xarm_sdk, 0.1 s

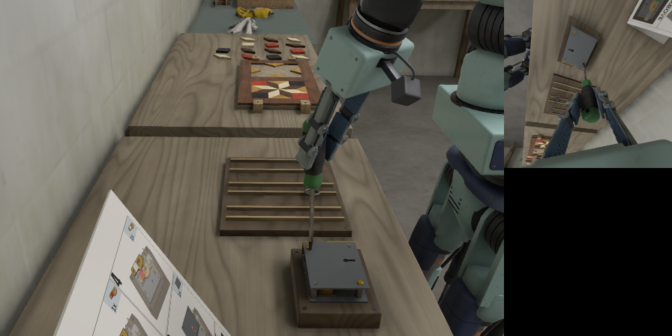R 404 299 231, 24 -30 -92, 77 64 0, 32. Base. Camera 497 928 520, 0 -89 -46, -100 -1 1
arm.set_servo_cartesian([403.6, 298.9, 230.8, -179.8, 22.6, 130.1])
arm.set_gripper_position(198)
base.move(0.0, 0.0, 0.0)

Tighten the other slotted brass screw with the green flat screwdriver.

arm.set_servo_cartesian([402.8, 298.5, 230.9, -180.0, 22.6, 129.1])
arm.set_gripper_position(110)
base.move(-0.2, 0.0, 0.0)
